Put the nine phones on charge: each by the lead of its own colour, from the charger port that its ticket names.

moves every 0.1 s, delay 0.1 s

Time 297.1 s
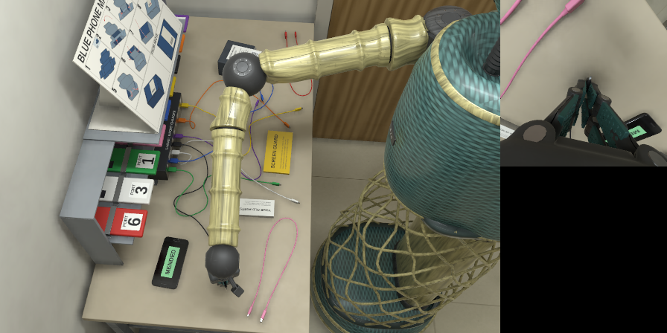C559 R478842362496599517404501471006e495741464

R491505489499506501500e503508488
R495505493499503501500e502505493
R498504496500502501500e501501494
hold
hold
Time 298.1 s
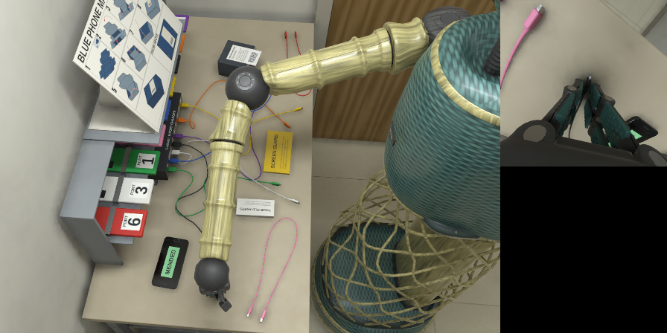C559 R474845357497599517402500482016e497745457

hold
R500499500
R500497500
R500493500499500500500
R500489500498500500540
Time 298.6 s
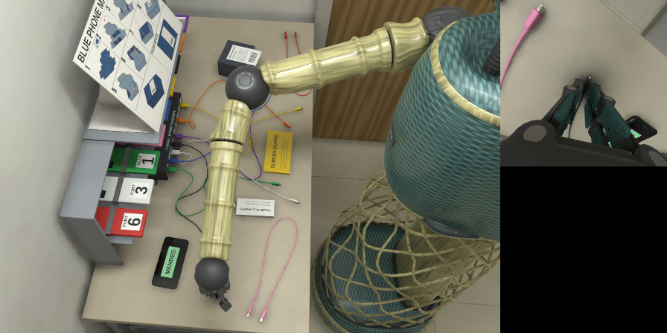C559 R474845357497599517402500482016e497744457

R500487501496500499540
R499487502493500498540e497499520
R499489502491500498529e497502523
R500492502492500498500e498502521
R500494501493500498500e499503517
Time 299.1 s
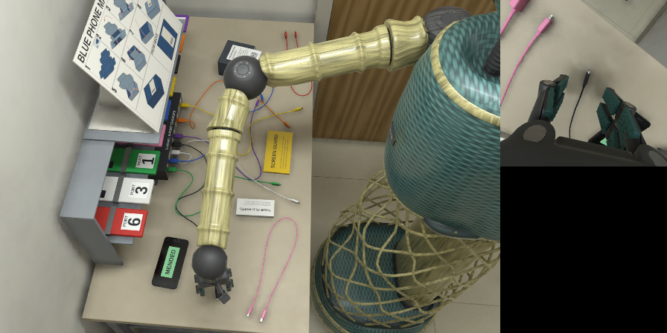C559 R473838357499600507402500482066e495742465

R500496500495500499500e500504513
hold
hold
hold
hold
hold
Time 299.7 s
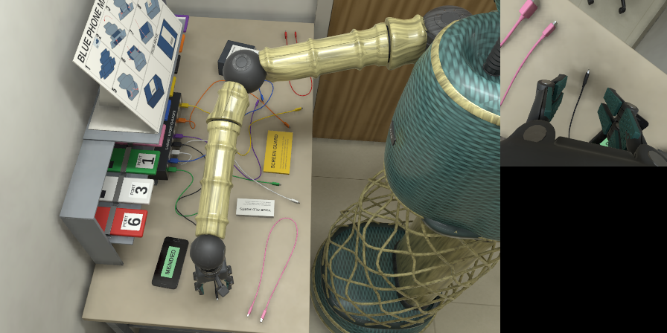C559 R473837357500600500402500481066e495743471

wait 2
B500500505
B500500519
R501500499 B500500536
R501500497 B500500545
B500500542
